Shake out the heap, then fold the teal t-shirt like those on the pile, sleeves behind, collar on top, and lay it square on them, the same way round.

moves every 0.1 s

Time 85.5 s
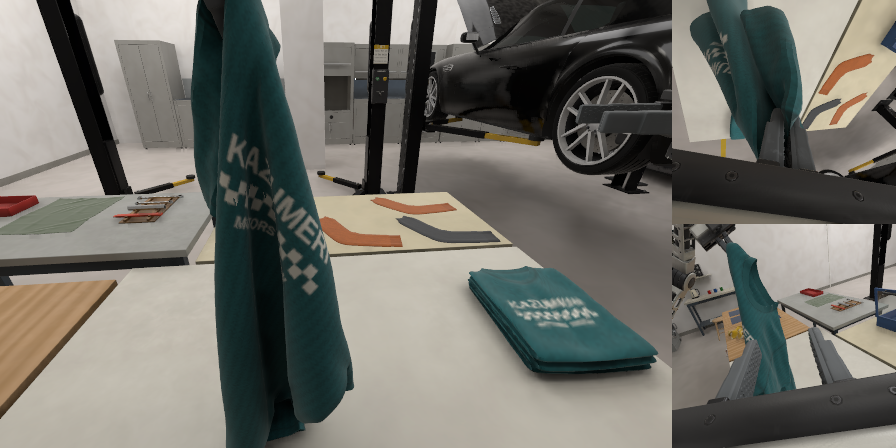C526 R572510336405504530530498595050e626523250 L475489336520589540486462591003e424489278 E497526

R537524497500509499500e507515479
R537528496499509500500e507522479
R534532496498508501500e506528481
R529537496498507502500e504528484
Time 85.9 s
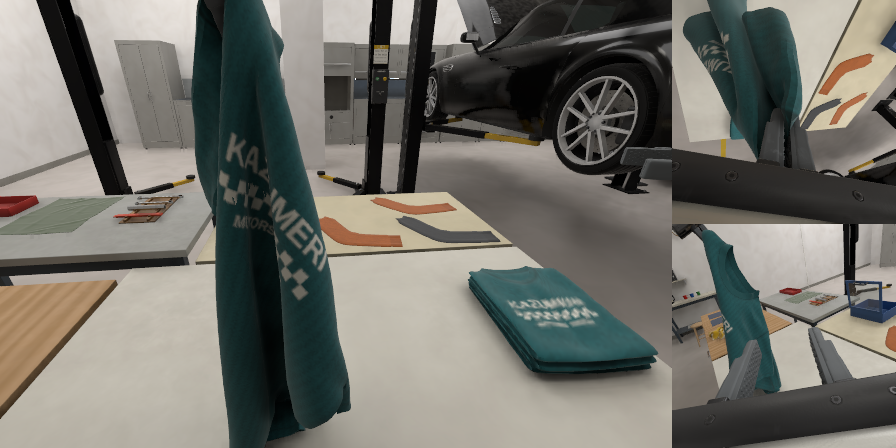C526 R588523334409504542542499591050e629532242 L475489336520589541486462591003e424489278 E497526

R522541497498505503500e502532487 Le500500500
R513544498497503503500e499536492
R502549501497501504500e496543498
R490549503497499505500e494540505
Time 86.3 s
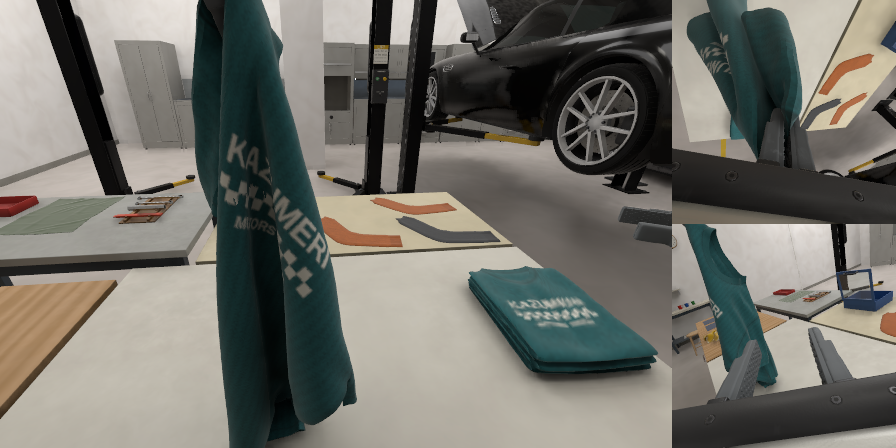C526 R591542334411500545545505589050e629548238 L475489336520589541486462591003e424489278 E497526

R479544505498496504500e491536509
R468540506499493503500e488535515
R459534507499491503500
R453529507500490502500
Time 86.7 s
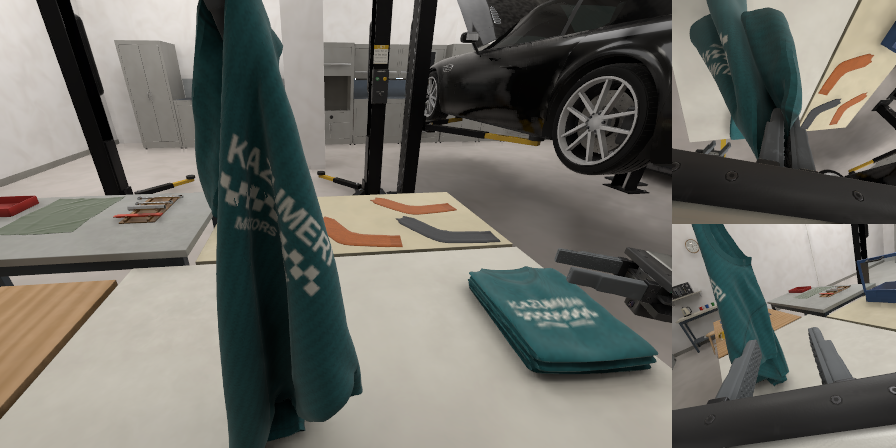C526 R576559337406496535535509593050e624563244 L475490336520589541486462591003e424489278 E497526

R449524506501489501500
R446518504501488500500e483518526
R446513502502488499500e484512526
R449509500503489498500e485509525
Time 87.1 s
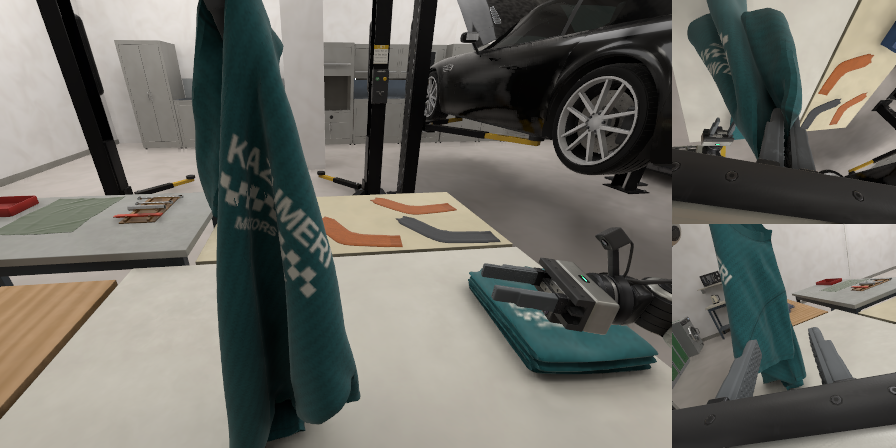C526 R553566338402496518517506598050e616572256 L475490336520589541485462591003e424489278 E497526

R453506498503489498500e485507524
R458504497503490498500e486504522
R464503497503492497500e488502518
R472502496502493497500e490501514
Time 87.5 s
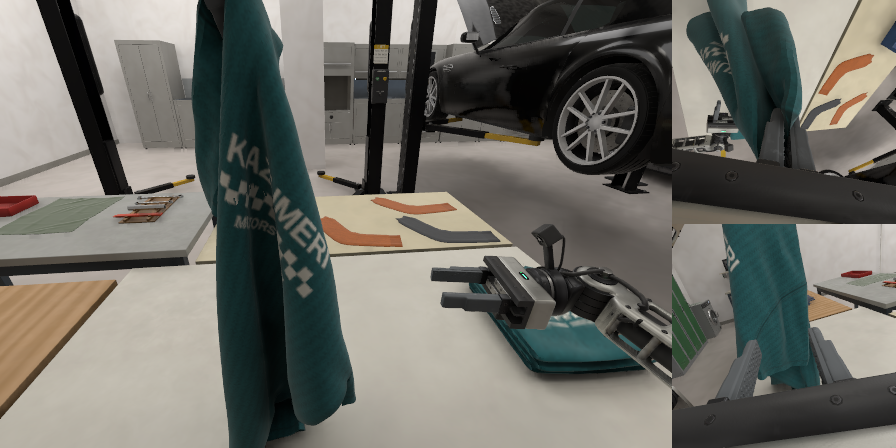C526 R535568337400499503503501600050e610574265 L475489336520589540486462591003e424489278 E497526

R480501497502495498500e492501511
R488500498501497499500e496500506
hold
hold
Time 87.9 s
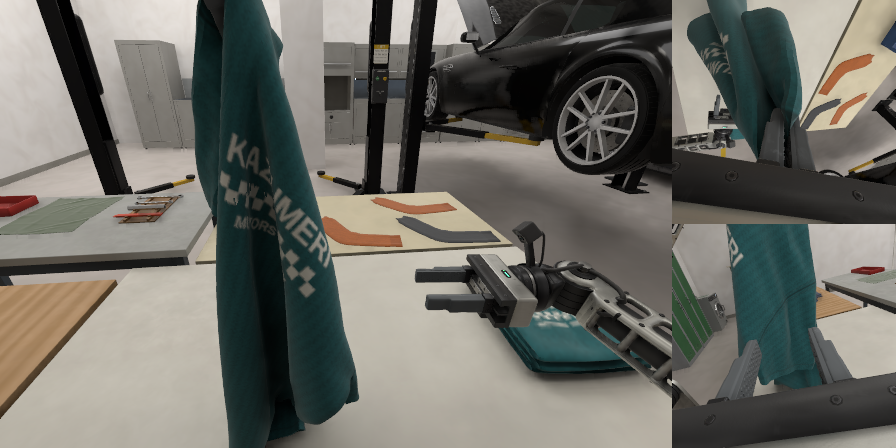C526 R531568336400500499499500600050e608574268 L475489336520589540485462591003e424489278 E497526

hold
R500500500
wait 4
R500499500 L499499499501505502500
R500497500 L499498499503511505500
R500496500 L499498499503514506500
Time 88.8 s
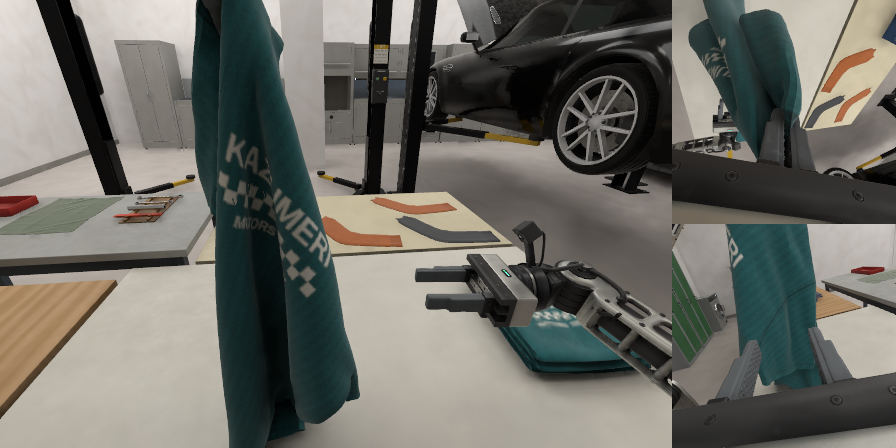C526 R531567336400500499499500600050e608574268 L475489336520589541494460591003e424489278 E497526

R500496500 L500499499503514506500
R500496500 L500499499503514506500e499498498
R500496500501500500497 L499499499503514506500
R501496500 L498498498504514506500
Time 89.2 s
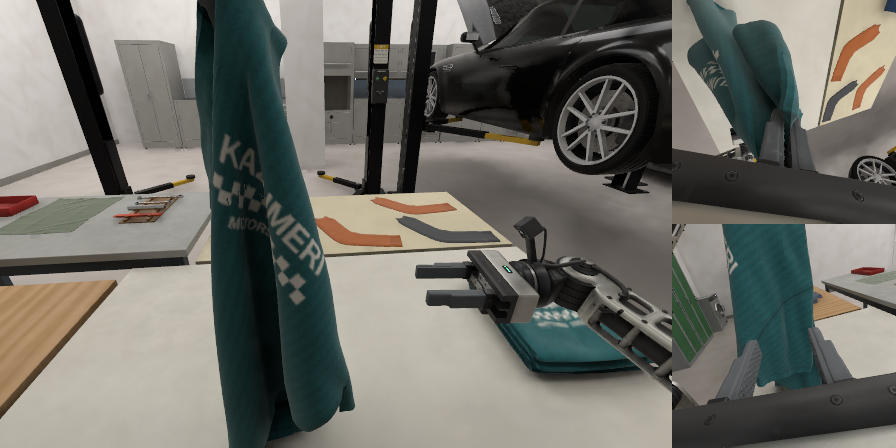C526 R531566336400500499499500600049e608573269 L475489336521589540517456588003e424489278 E497526

R500496500500500500500 L499499499504514506500
R500496500 L499499499503513506500
R500496500 L500499499503513506500
R500496500 L500499498503514506500
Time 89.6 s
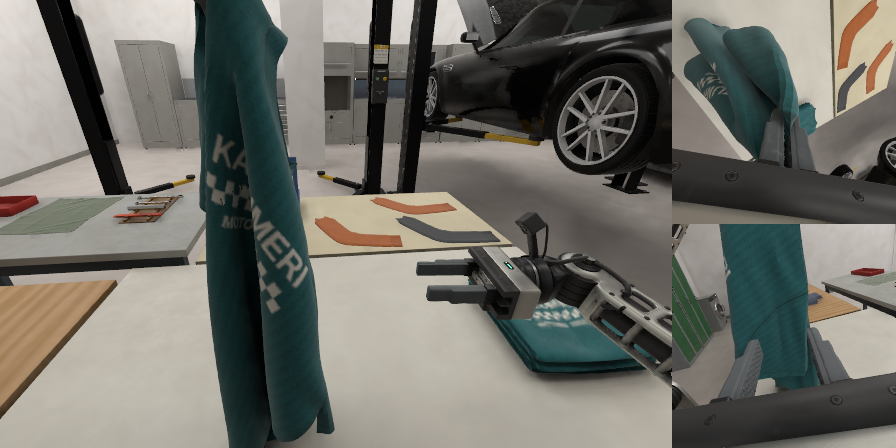C526 R531564336400500499499500600047e609573269 L474488335521589541538454580003e423489278 E497526

R500496500 L499499498503514507500
R500496500 L499499499503514507500
R500496500 L499498499503514506500
R500496500 L499498499503513506500
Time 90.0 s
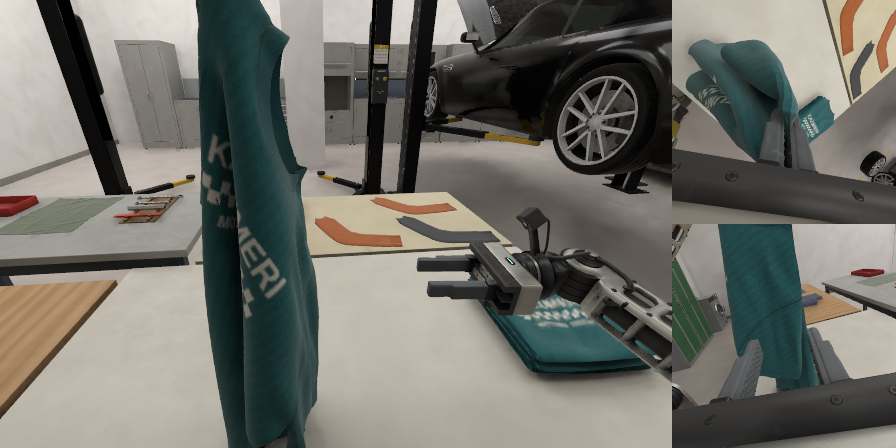C526 R531562336400500499499500600047e609572269 L474488335521589540559456568003e424489278 E497526

R500496500 L499499499503513506500
R500496500 L500499498503514506500
R500496500 L499499498503514506500
R500496500 L499499499503514506500e499498497
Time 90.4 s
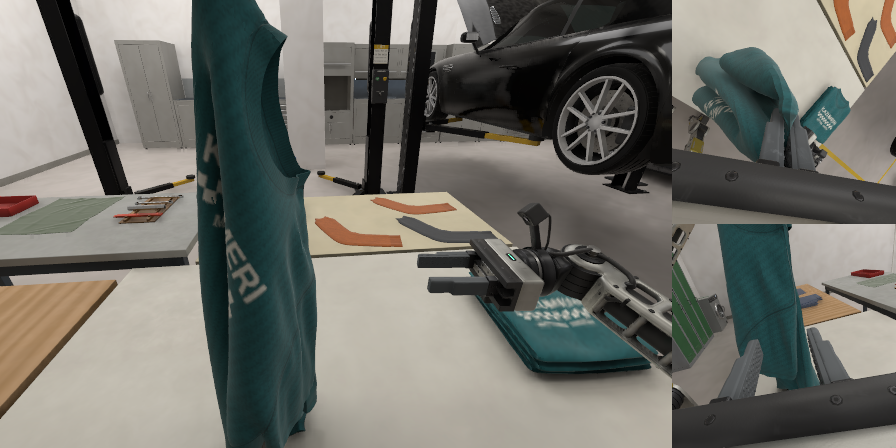C526 R531560336400500499499500600047e609572269 L474488334521589540575459552003e423489278 E497526

R500496500 L499499499503514506500
R500496500 L499498499503513506500e498494494
R500496500500500500497 L499498499503513506500
R500497499 L499498498503514506500
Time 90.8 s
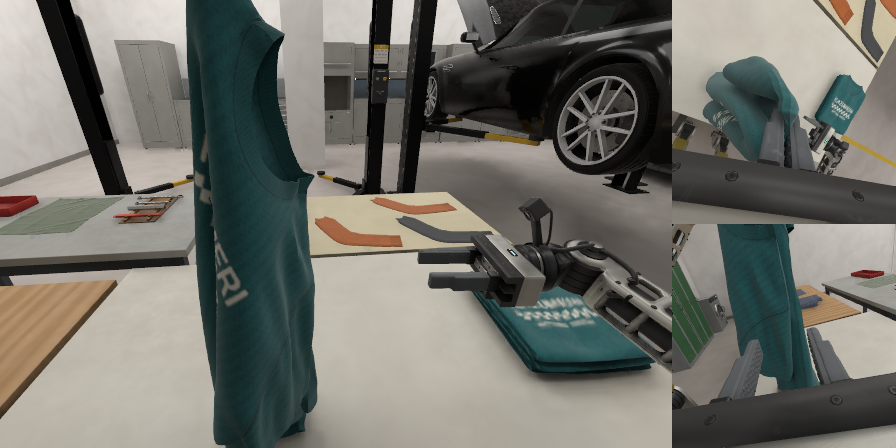C526 R531559337400500499499500600047e609571270 L473487334521589540587464534003e423488277 E497526

R500497500 L499499498503513506500
R500498500 L499500499502508504500
L500500500
hold
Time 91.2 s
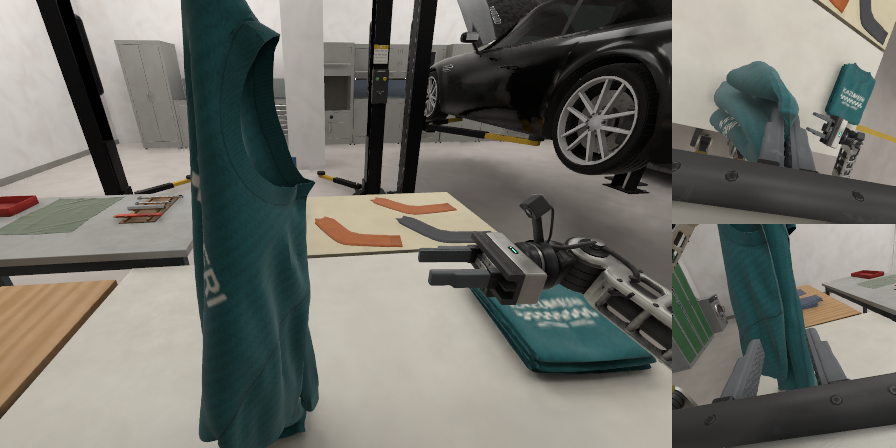C526 R531558336400500499499500600044e609571270 L473487333521589540592469522003e422488277 E497526

hold
hold
hold
hold
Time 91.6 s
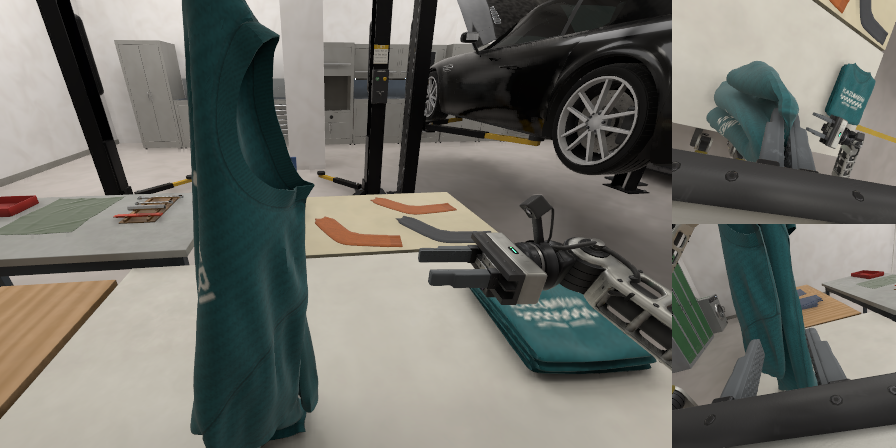C526 R531558336400500499499500600044e609571270 L473487333521589540592469522003e423488277 E497526

hold
hold
hold
hold
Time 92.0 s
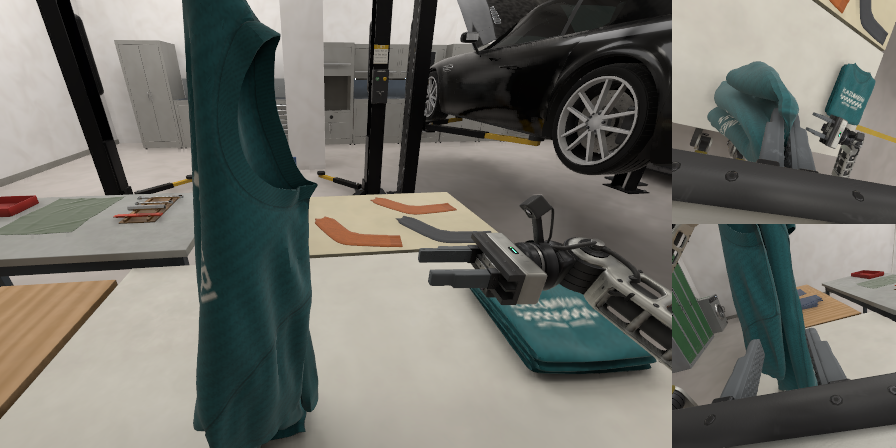C526 R531558336400500499499500600044e609571270 L473487333521589540592469522003e423488277 E497526

hold
hold
hold
hold
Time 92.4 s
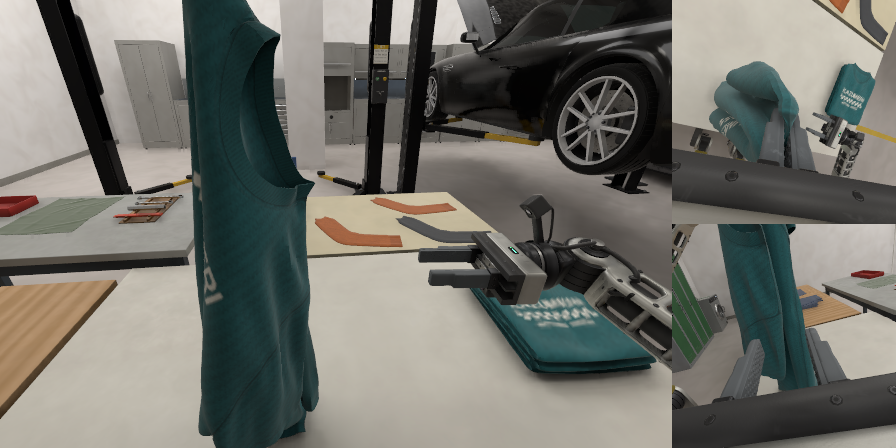C526 R531558336400500499499500600044e609571270 L473487333521589540592469522003e423488277 E497526

hold
hold
hold
hold
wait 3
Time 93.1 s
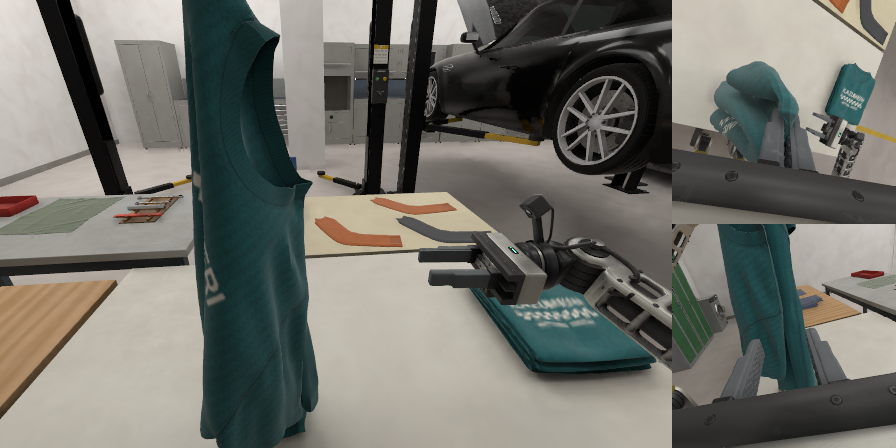C526 R531558336400500499499500600044e609571270 L473487333521589540592469522003e423488277 E497526

hold
hold
hold
hold
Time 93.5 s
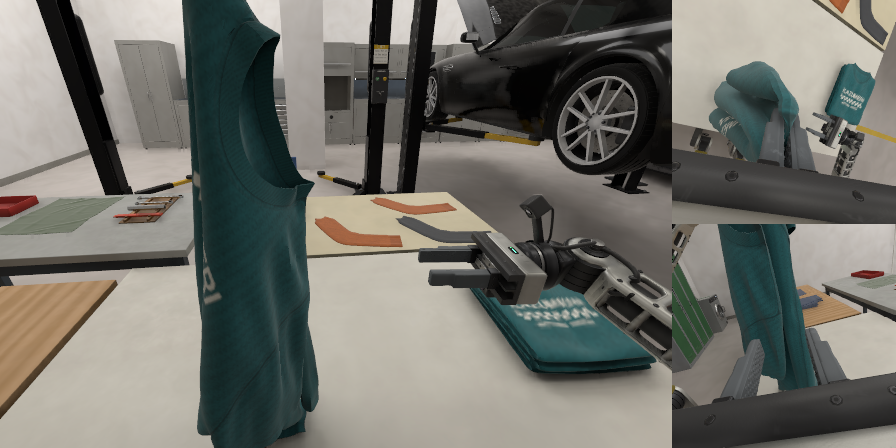C526 R531558336400500499499500600044e609571270 L473487333521589540592469522003e423488277 E497526

hold
hold
hold
R496500499500499500500 L500499501501505502500
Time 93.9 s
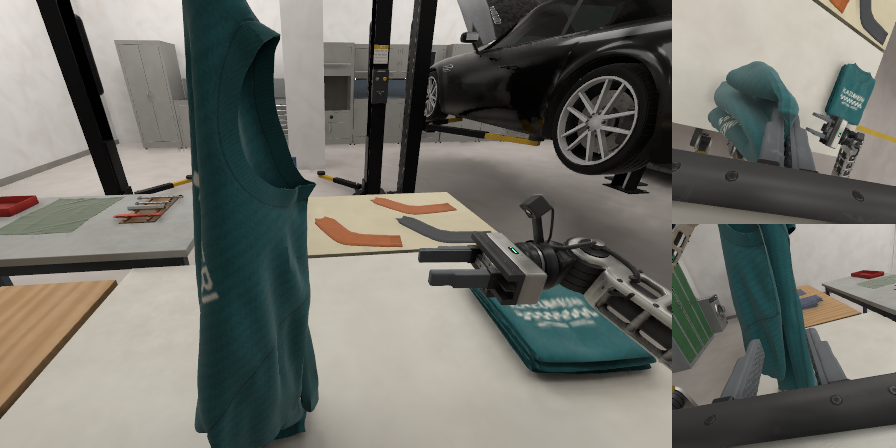C526 R531558336400500499499500600044e609571270 L473487333521589540593469521003e423488277 E497526

R492500497500497500500 L501499502502510505500
R490500497500497500500 L501500503503512505500
R490500497500497500500 L501500504503512505500
R490500497500497500500 L500500504503512505500
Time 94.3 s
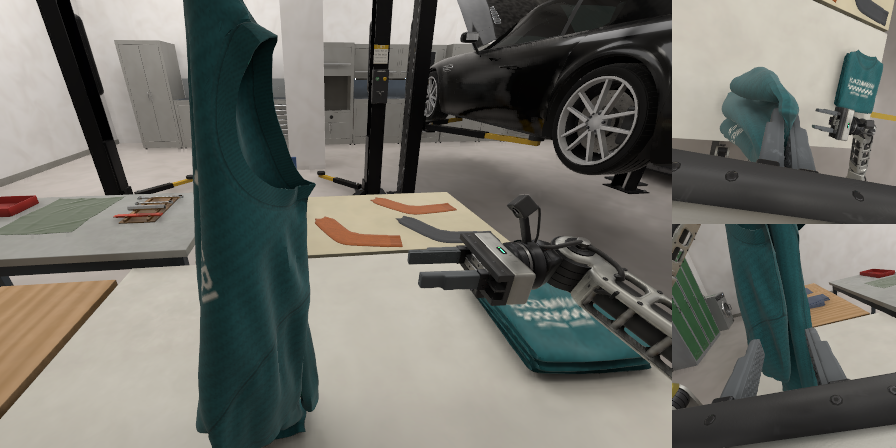C526 R527558335400500494494500600044e607572272 L473487335521589540597476503003e424488278 E497526

R490500497500497500500 L501500503503511506500
R490500497500497500500 L501499503503511505500
R490500497500497501500 L501499503503511505500
R490500497500497500500 L501500504502512505500
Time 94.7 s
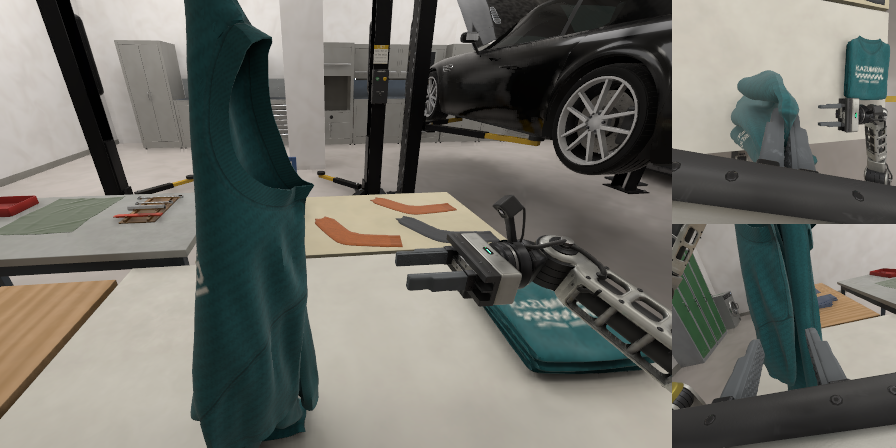C526 R522558334401500490490500599044e605572274 L474487336521589541598484486003e425489278 E497526

R490500497500497500500 L501500504502512505500
R490500497500497500500 L501500503503511505500
R490500497500498500500 L501500503503511506500
R490499497500498500500 L501500503503512506500e503498499
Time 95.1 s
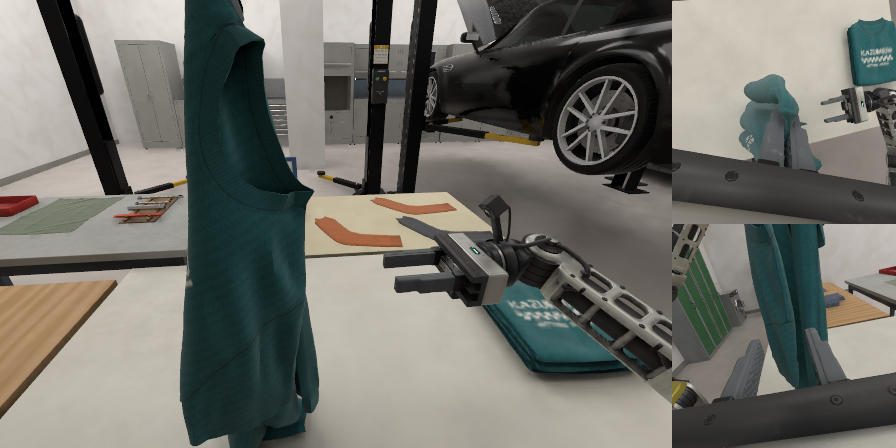C526 R518558332401500486486500599044e603573276 L474487338520589540595492469003e427489279 E497526

R490500497500497500500 L501499503503512505500
R490500497500497500500 L500499503503511505500
R490500497500497500497 L500500504502511505500
R491500497500497500497 L501500503502511505500
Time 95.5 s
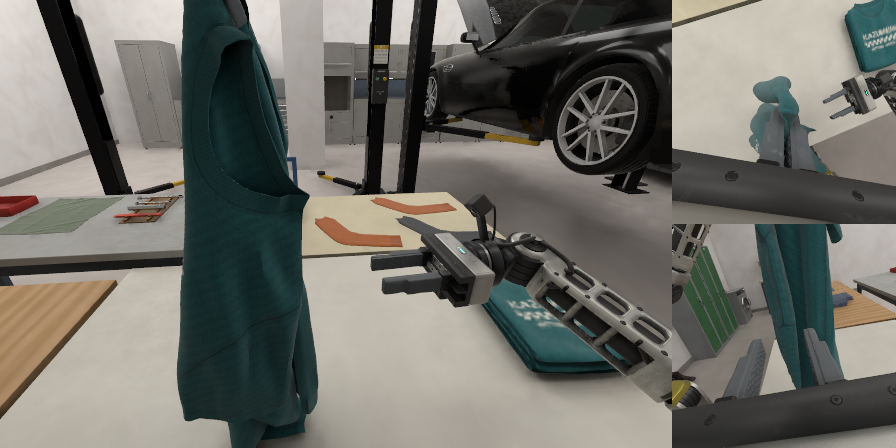C526 R513558331402500481481500598041e600573278 L474487340521589540588501453003e428488279 E497526

R491500497500497500500 L501500503503512505500
R490500496500497500500 L501500503503512505500
R490500497500497500500 L501499503503510505500
R494500498 L501499502502506504500
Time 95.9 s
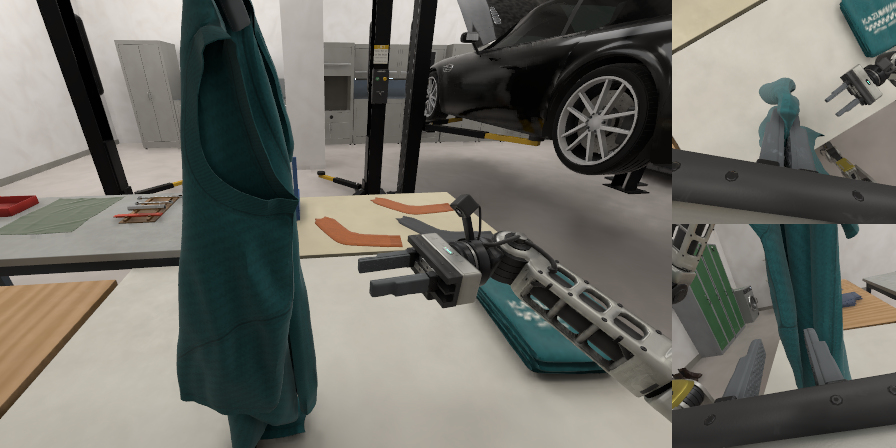C526 R509558330403500477477500597041e597574280 L475487341521589541579509440003e429489280 E497526

hold
L500500500500501500500
hold
hold
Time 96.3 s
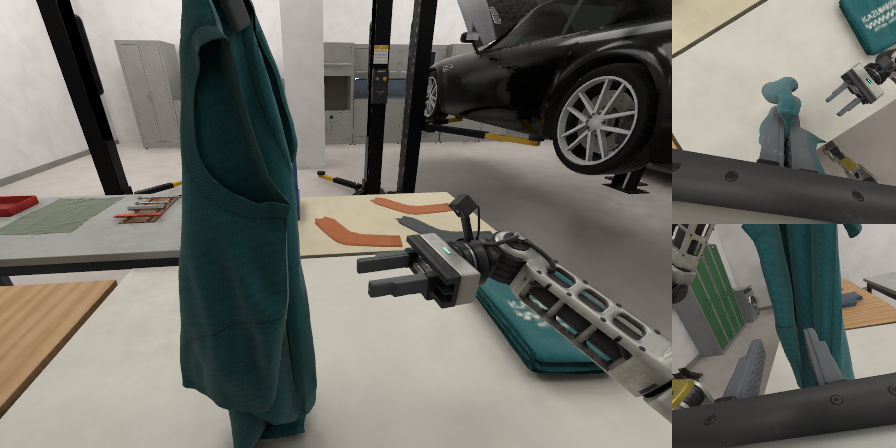C526 R509558330403500477477500597041e597574281 L475487341521589541579509439003e429489280 E497526

hold
L500499499
hold
hold
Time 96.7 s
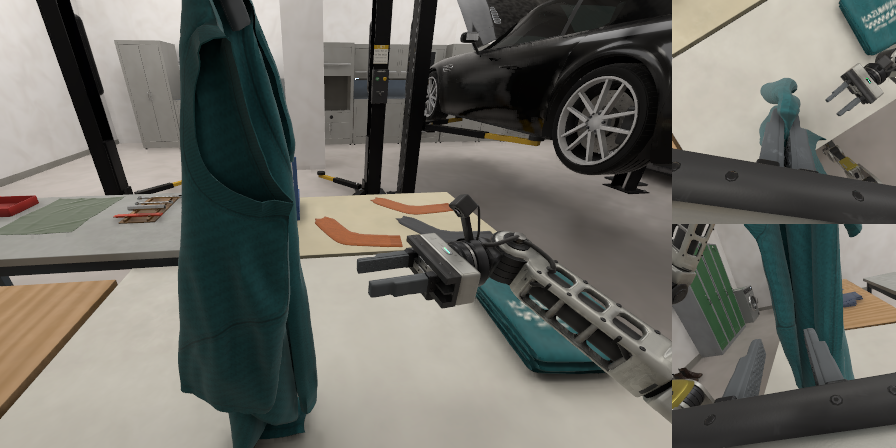C526 R509558330403500477477500597041e597574281 L475487341521589541579509439003e429489280 E497526

hold
hold
hold
hold
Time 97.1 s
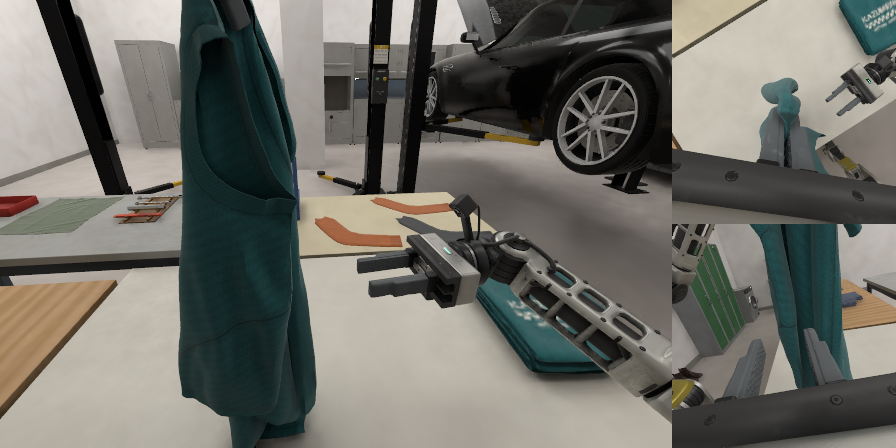C526 R509558330403500477477500597041e597574281 L475487341521589541579509439003e429489280 E497526

hold
hold
hold
hold
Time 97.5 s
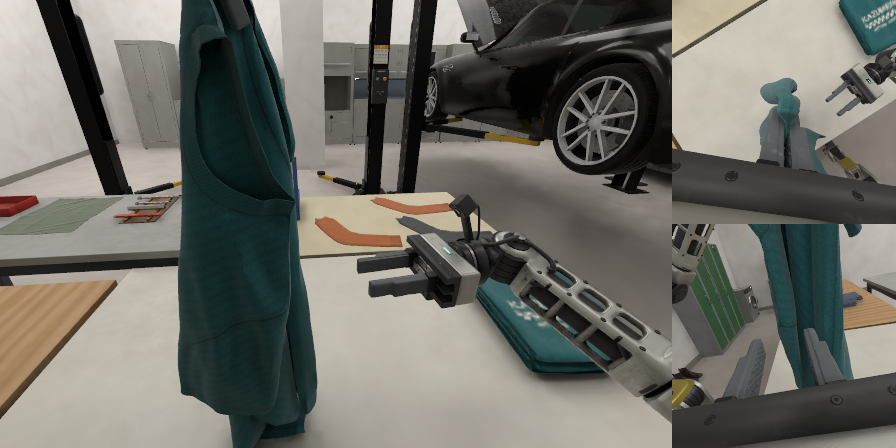C526 R509558330403500477477500597041e597574281 L475487341521589541579509439003e429489280 E497526

hold
hold
hold
hold
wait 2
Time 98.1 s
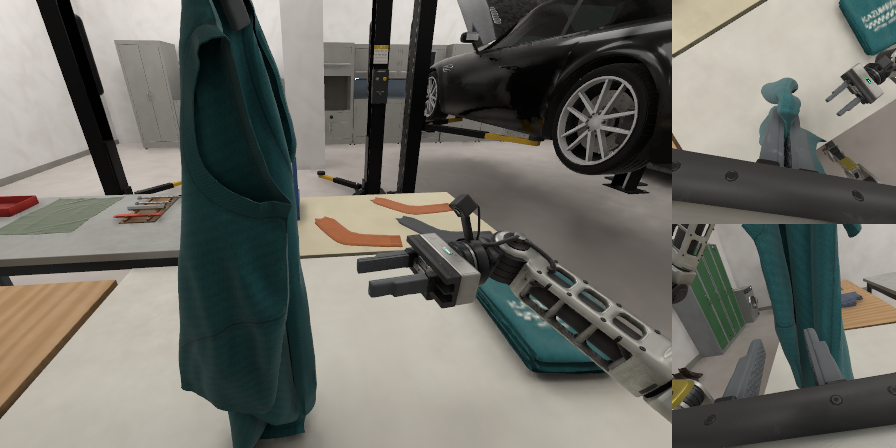C526 R509558330403500477477500597041e597574281 L475487341521589541579509439003e429489280 E497526

R487501494500500500503
R474501488
R469501486
R470502488
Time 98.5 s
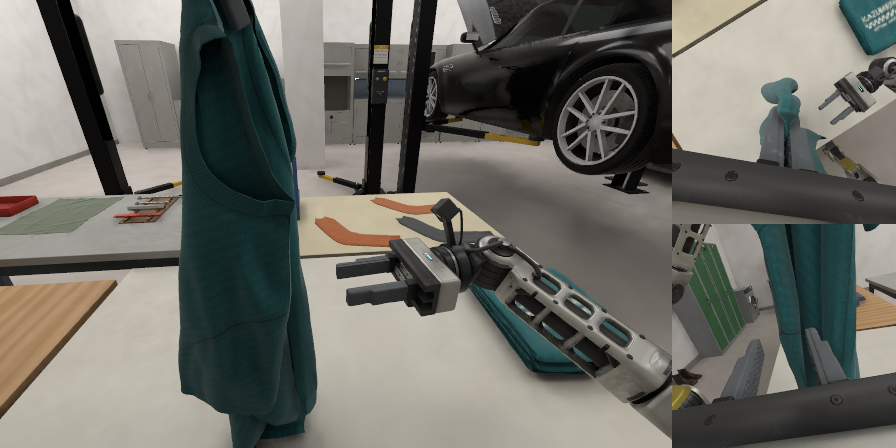C526 R500558326403500477477500597044e594576281 L475487341521589541579509439003e430489280 E497526

R471502489
R471501490 L500500500
R471501491
R471500492
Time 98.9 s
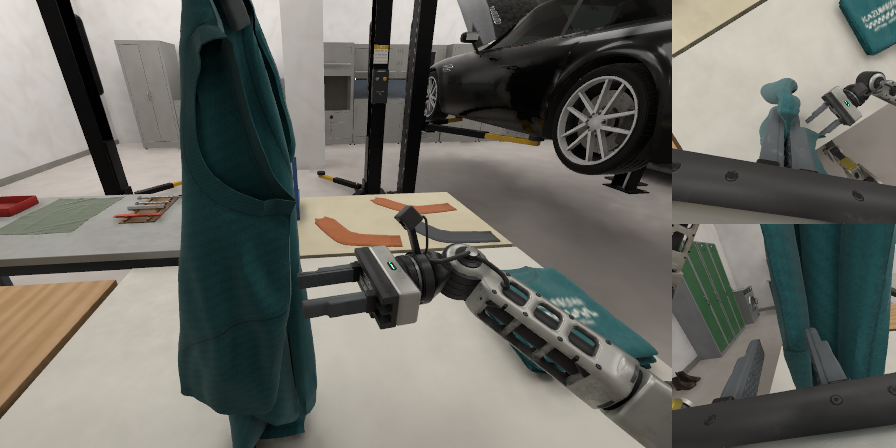C526 R488559321403500477477500597044e589578283 L475487341521589541579509439003e429489280 E497526

R472500493
R475500495e488499507
R485500497e494498505
hold
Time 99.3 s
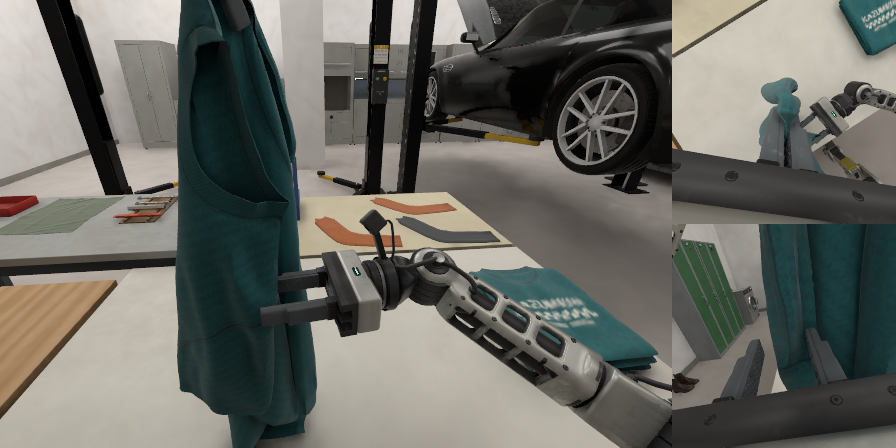C526 R478559319403500477477500597044e584578286 L475487341521589541579509439003e429489280 E497526

hold
hold
R500500500
hold
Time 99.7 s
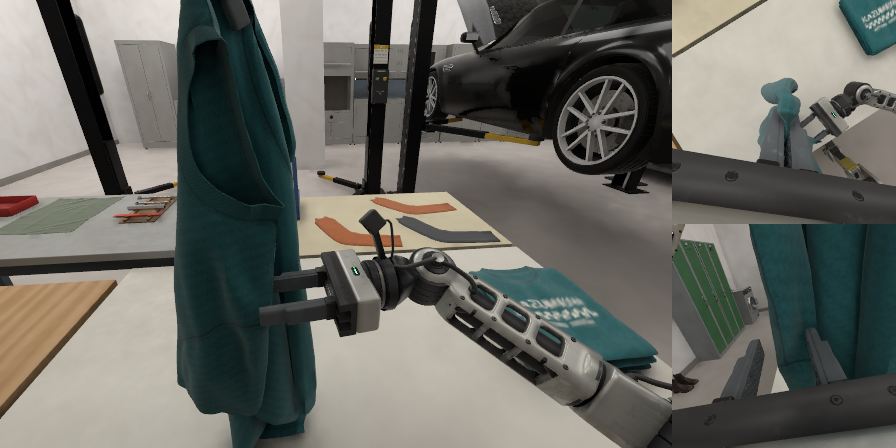C526 R478559319403500477477500597044e584578286 L475487341521589541579509439003e429489280 E497526

hold
hold
hold
hold
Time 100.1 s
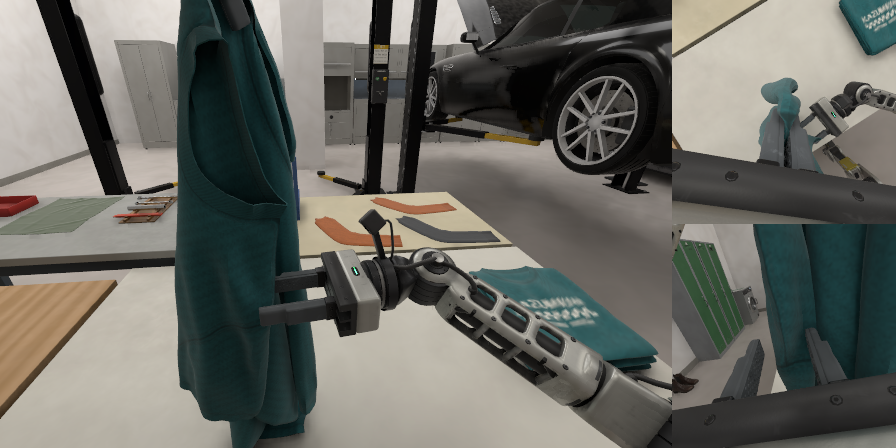C526 R478559319403500477477500597044e584578286 L475487341521589541579509439003e429489280 E497526

hold
hold
hold
hold
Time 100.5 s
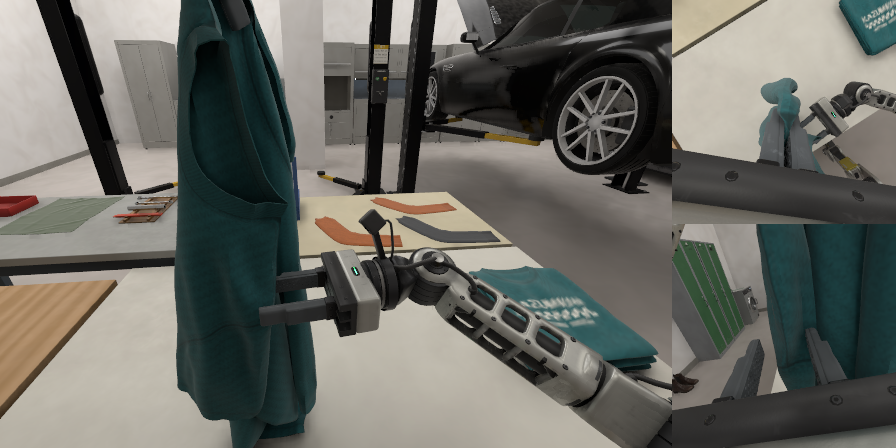C526 R478559319403500477477500597044e584578286 L475487341521589541579509439003e429489280 E497526

hold
hold
hold
R498500502500500500512
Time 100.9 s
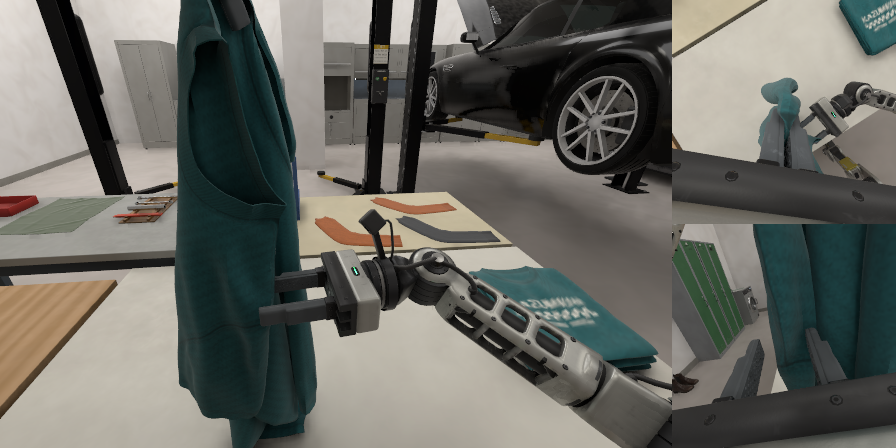C526 R478559319403500477477500597044e584578286 L475487341521589541579509439003e429489280 E497526

R495500503
R491500501
R489499499
R492499498
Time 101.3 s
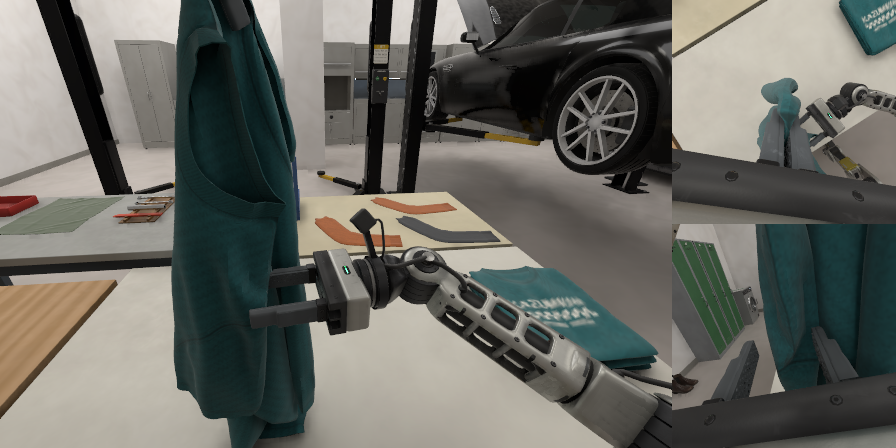C526 R474559320403500477477500597056e581578287 L475487341521589541579509439003e429489280 E497526

hold
hold
hold
hold
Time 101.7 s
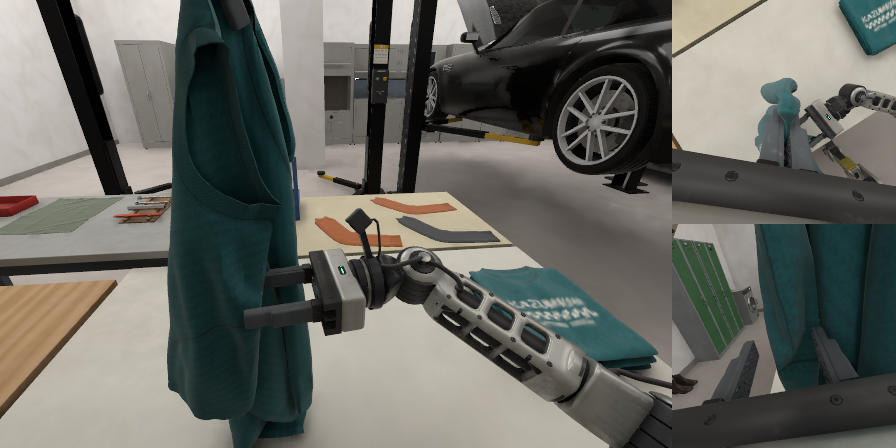C526 R473559319403500477477500597056e581578288 L475487341521589541579509439003e429489280 E497526

hold
hold
hold
hold
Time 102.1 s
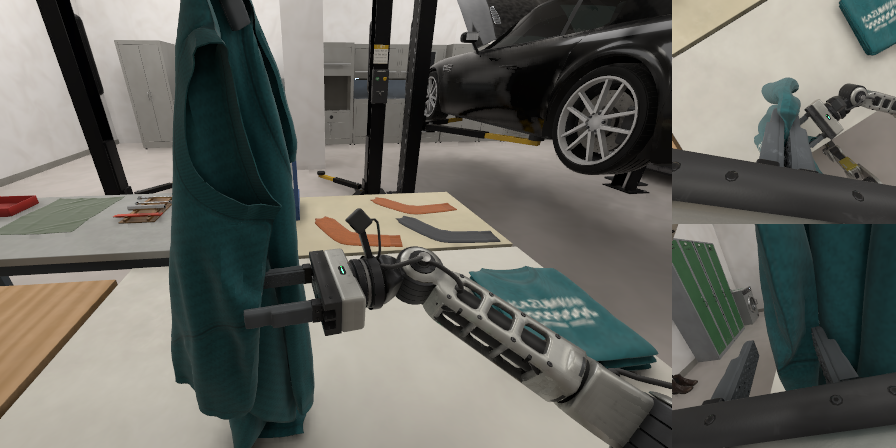C526 R473559319403500477477500597056e581578288 L475487341521589541579509439003e429489280 E497526

hold
hold
R500500500500500500460
R500500500500500500460
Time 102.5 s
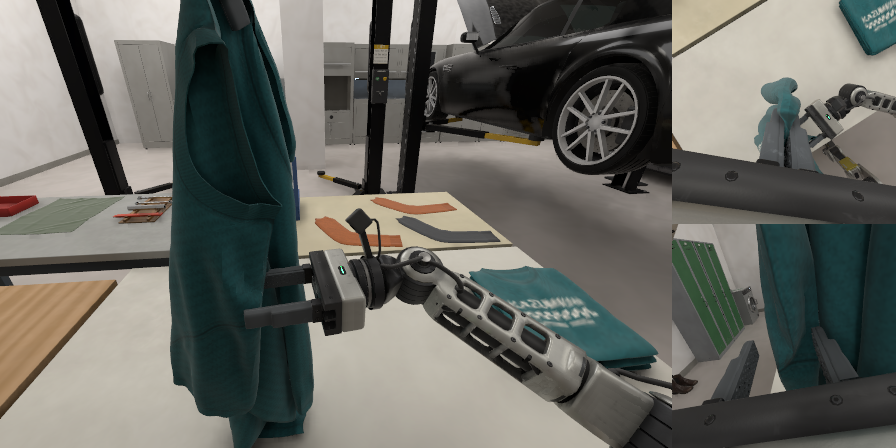C526 R473559319403500477477500597048e581578288 L475487341521589541579509439003e429489280 E497526

R500500500500500500460
R500500500500500500491
R500500500500500500492
R500500500500500500495
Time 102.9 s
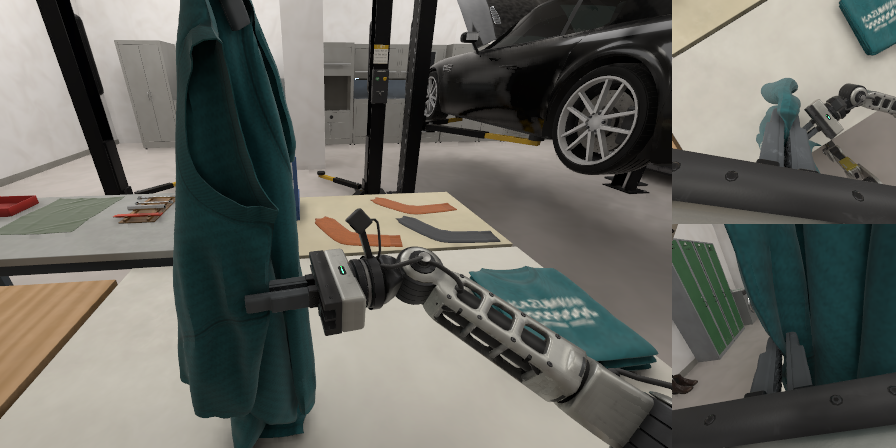C526 R473559319403500477477500597007e581578288 L475487341521589541579509439003e429489280 E497526

hold
hold
hold
hold
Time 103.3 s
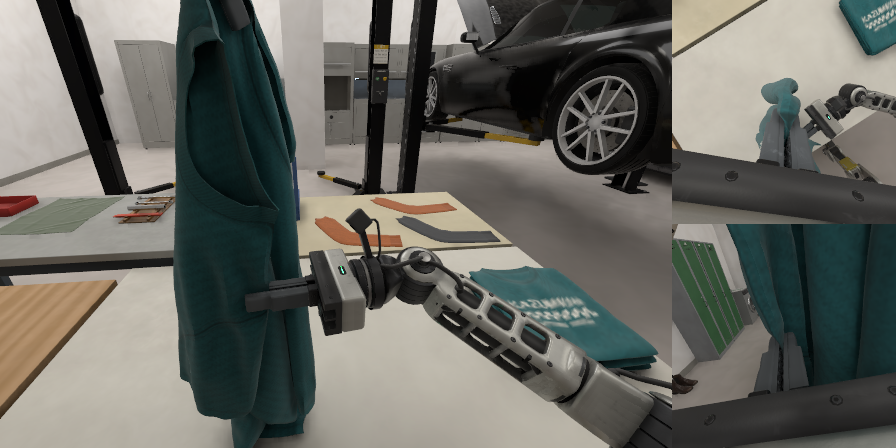C526 R473559319403500477477500597002e581578288 L475487341521589541579509439003e429489280 E497526

hold
hold
hold
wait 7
R510494504503503496500 L497500500500494496500
